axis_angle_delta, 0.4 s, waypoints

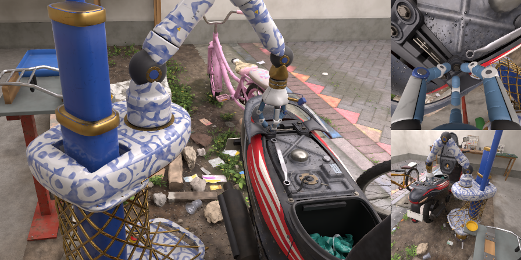R 413 -250 61, 0 0 -100, -95 32 1, 24, tips 0 -20 147, 17 10 146, -17 10 146. Base. Camera -696 -799 705, 68 55 -49, 64 -77 3

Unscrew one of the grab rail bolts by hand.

position: 0.0 0.0 -1.2; gripper: 2.5; index: 0.0 0.0 0.0; middle: 0.0 0.0 0.0
base: 0.0 0.0 0.0
